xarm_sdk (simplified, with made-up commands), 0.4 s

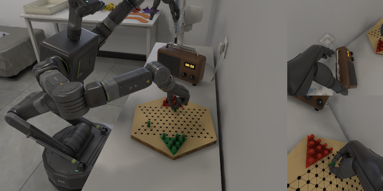R 645 -141 48, 0 0 -100, 74 67 0, 0, tips 15 35 124, 16 56 125, 6 43 72, -10 40 64, -21 39 57. L 512 138 330, 0 0 -100, -100 0 0, 96, tips 15 12 123, 21 -106 124, 4 -106 125, -13 -107 122, -28 -104 102. Base. Camera 734 -895 625, -24 78 -57, 96 29 0
right.set_servo_cartesian([645.0, -141.0, 48.0, 180.0, -0.2, 132.3])
right.set_gripper_position(2)
right.move_thumb(15.0, 34.6, 124.1)
right.move_index(16.3, 56.4, 125.2)
right.move_middle(6.2, 43.2, 71.8)
right.move_ring(-9.6, 40.1, 63.6)
right.move_little(-21.0, 39.1, 57.5)
left.set_servo_cartesian([512.3, 137.9, 329.8, 179.8, 0.0, -89.9])
left.set_gripper_position(850)
left.move_thumb(15.1, 12.0, 123.1)
left.move_index(21.1, -105.6, 124.2)
left.move_middle(4.0, -106.2, 125.3)
left.move_ring(-12.5, -106.9, 121.5)
left.move_little(-28.1, -104.4, 102.2)
base.move(0.0, 0.0, 0.0)

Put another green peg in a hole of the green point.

right.set_servo_cartesian([644.9, -141.3, 75.8, 179.9, -0.2, 132.3])
right.set_gripper_position(1)
right.move_thumb(16.1, 46.4, 120.3)
right.move_index(17.4, 45.5, 121.3)
right.move_middle(6.3, 43.4, 67.1)
right.move_ring(-9.6, 40.1, 58.9)
right.move_little(-20.7, 39.6, 53.9)
left.set_servo_cartesian([512.0, 137.9, 330.0, 179.8, 0.0, -89.9])
base.move(-0.2, 0.0, 0.0)
